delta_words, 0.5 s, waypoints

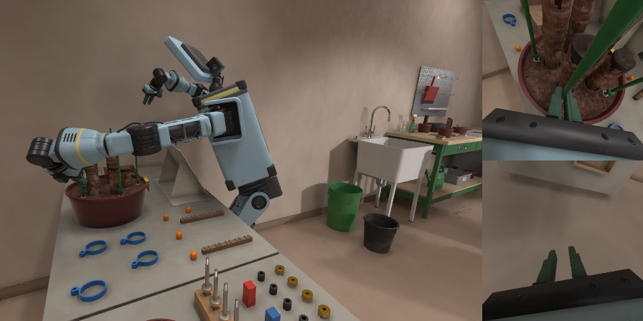R -590 94 1708, -53 77 36, -57 -1 -82, 24. L -587 357 948, 10 71 70, 99 0 -15, 7. Base. Camera 1301, 1 25 97, 100 -4 0

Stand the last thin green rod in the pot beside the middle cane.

R right 0 L down 2 open 18 B500500500
